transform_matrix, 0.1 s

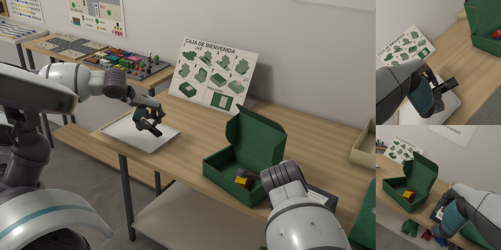R 711 -209 165, 16 19 -97, 93 30 21, 49, tips 21 23 153, 29 93 155, 5 93 155. L 697 416 102, 1 1 -100, -100 1 -1, 9, tips 24 -38 133, 26 -78 135, 9 -56 78. Base. Camera 8 -675 898, 54 66 -52, 77 -63 -1
right matrix: -0.327 0.931 0.163 0.711 0.937 0.296 0.187 -0.209 0.126 0.213 -0.969 0.165; gripper: 0.049; thumb: 0.021 0.023 0.153; index: 0.029 0.093 0.155; middle: 0.005 0.093 0.155
left matrix: -0.013 -1.000 0.014 0.697 -1.000 0.013 0.006 0.416 -0.007 -0.014 -1.000 0.102; gripper: 0.009; thumb: 0.024 -0.038 0.133; index: 0.026 -0.078 0.135; middle: 0.009 -0.056 0.078
base: 0.000 0.000 0.000

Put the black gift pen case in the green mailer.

right matrix: -0.327 0.931 0.163 0.711 0.937 0.296 0.187 -0.209 0.126 0.214 -0.969 0.166; thumb: 0.021 0.023 0.154; middle: 0.005 0.093 0.154
left matrix: -0.139 -0.990 0.010 0.708 -0.990 0.139 -0.002 0.365 0.001 -0.010 -1.000 0.107; gripper: 0.000; thumb: 0.025 -0.045 0.130; index: 0.027 -0.071 0.132; middle: 0.009 -0.055 0.079
